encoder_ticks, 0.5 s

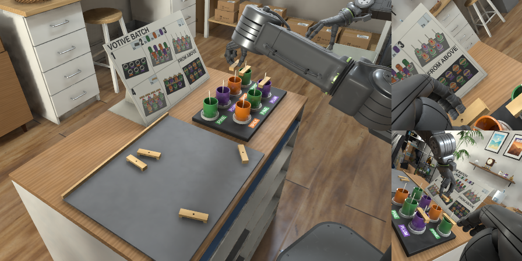R joints 81 72 -84 94 138 -52 -46, 520 -257 187, -3 44 -90, 59 73 34, 81, tips 13 -10 103, 18 89 104, 3 90 105, -11 90 102, -24 88 86. L joints 104 16 -113 79 68 -71 91, 638 65 147, 0 0 -100, -93 -36 0, 14, tips 13 -25 104, 19 -52 105, 5 -52 105, -9 -36 47, -18 -35 43. Torso joints 635. Base. Camera -129 807 662, 63 -46 -62, -59 -81 1
2975,2862,1097,3112,3621,1457,1528,81,13,-10,103,18,89,104,3,90,105,-11,90,102,-24,88,86,3229,2229,762,2948,2823,1242,3087,14,13,-25,104,19,-52,105,5,-52,105,-9,-36,47,-18,-35,43,635,0,0,2048

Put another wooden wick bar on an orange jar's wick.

2975,2862,1097,3112,3621,1457,1529,81,13,-10,103,18,89,104,3,90,105,-11,90,102,-24,88,86,3202,2230,755,2949,2800,1265,3090,0,14,-33,102,19,-48,104,6,-48,104,-9,-36,47,-18,-35,43,635,0,0,2048
